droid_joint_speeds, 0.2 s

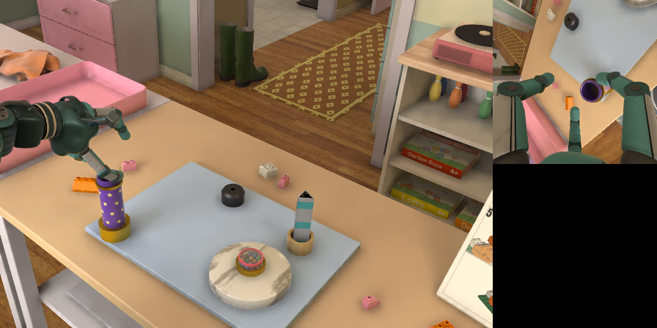R joints -21 -6 99 -70 -46 -106, 488 19 957, 58 -24 -78, -72 30 -62, 75, tips 0 -46 152, 40 23 153, -40 23 153. Torso joints 819. Camera -255 -464 1519, 80 23 -56, 30 -95 3

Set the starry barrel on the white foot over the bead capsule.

[-0.01, 0.01, -0.02, -0.01, -0.01, 0.02, 0.49, 0.000, 0.000, 0.000, 0.000, 0.000, 0.000, 0.000, 0.000, 0.000, 0.000]
